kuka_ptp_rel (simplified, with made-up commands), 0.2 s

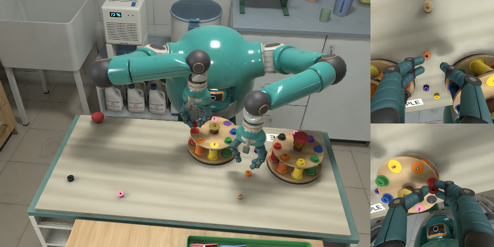R joints 131 61 -66 115 -64 100 19, 400 -89 123, 0 -1 -100, -36 -93 0, 9, tips 0 -14 144, 12 12 146, -12 13 146. L joints 138 53 -92 91 -66 85 -50, 527 70 67, 0 -1 -100, -41 -91 1, 30, tips 0 24 145, 12 -23 146, -12 -23 146. Torso joints 357. Base. Camera 1326 -158 920, -76 3 -65, 3 100 1

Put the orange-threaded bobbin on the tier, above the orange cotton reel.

R: PTP_REL {A1 -0.38, A2 -0.20, A3 -0.13, A4 0.73, A5 -0.36, A6 -0.53, A7 0.65}
R: GRIP(0.0)
L: PTP_REL {A1 -1.29, A2 0.10, A3 -0.41, A4 -0.44, A5 -0.97, A6 -0.89, A7 -0.90}
L: GRIP(30.5)
